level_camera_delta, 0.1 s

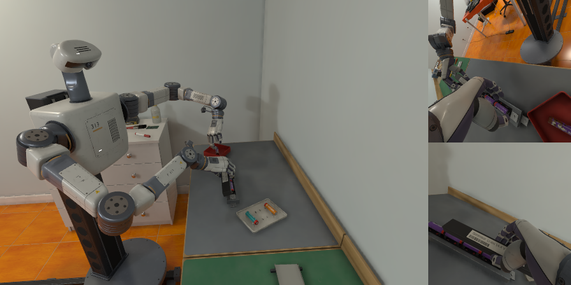R 19 580 863, 28 90 34, 94 -33 9, 29, tips 15 25 124, 21 69 126, 4 68 125, -13 67 122, -27 66 109. L -9 568 1129, 25 97 4, 51 -17 85, 41, tips 15 -19 124, 23 -75 126, 6 -74 125, -10 -40 66, -21 -39 60. Camera 693, -2 44 90, 100 5 0

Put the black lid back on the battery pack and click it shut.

R509507558503499499485t501522494i500486496m501495499r501497499l500499500 L489493537497480498500t500500500i500500500m500500500r500500500l500500500
